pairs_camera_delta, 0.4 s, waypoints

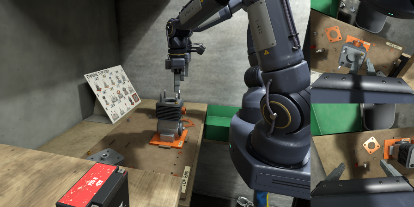R 153 -143 1044, 1 95 31, -30 30 -91, 110. L 85 -60 790, 1 95 31, -4 31 -95, 21. Base. Camera 1242, -1 -95 -31

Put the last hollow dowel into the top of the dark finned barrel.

R: position x=+0 y=-1 z=+1 rotation rx=+0.0 ry=+0.6 rz=+0.4 | L: position x=-59 y=-14 z=-19 rotation rx=-0.3 ry=-0.2 rz=-0.2 | base forward=+0 left=+0 turn_left=+0.0
